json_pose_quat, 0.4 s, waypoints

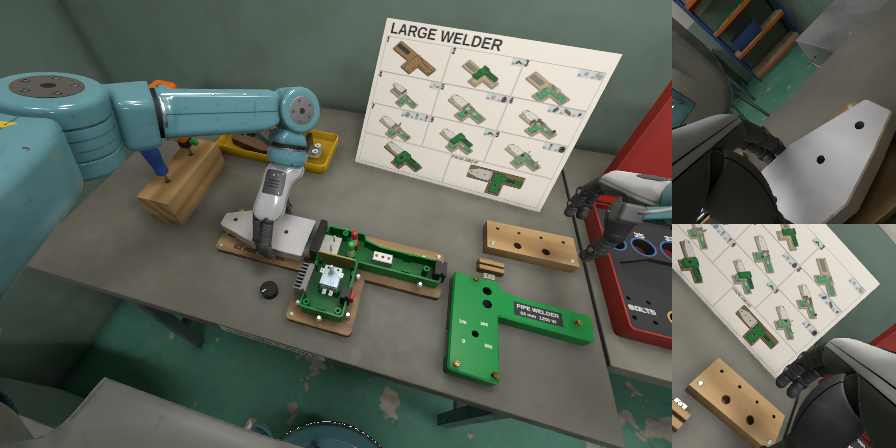R 523 -260 903, 0 0 -100, 100 0 0, 64, tips 15 7 124, 24 86 126, 6 87 126. L 464 219 797, 0 -1 -100, 100 0 0, 80, tips 15 1 124, 24 -94 125, 7 -95 125. Base. Head 16 53. Camera 176 20 1265, 57 16 -80, 28 -96 0
{"right": {"position": [0.523, -0.260, 0.903], "rotation": [0.001, 0.708, 0.706, 0.000], "gripper": 0.064, "thumb": [0.015, 0.007, 0.124], "index": [0.024, 0.086, 0.126], "middle": [0.006, 0.087, 0.126]}, "left": {"position": [0.464, 0.219, 0.797], "rotation": [0.001, 0.707, 0.707, -0.002], "gripper": 0.080, "thumb": [0.015, 0.001, 0.124], "index": [0.024, -0.094, 0.125], "middle": [0.007, -0.095, 0.125]}, "base": [0.000, 0.000, 0.000], "head": [0.280, 0.932]}

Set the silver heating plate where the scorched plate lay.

{"right": {"position": [0.524, -0.260, 0.902], "gripper": 0.065, "thumb": [0.015, 0.006, 0.125], "index": [0.024, 0.087, 0.126]}, "left": {"gripper": 0.096, "thumb": [0.015, 0.009, 0.124], "index": [0.024, -0.102, 0.125], "middle": [0.007, -0.102, 0.125]}, "head": [0.282, 0.930]}
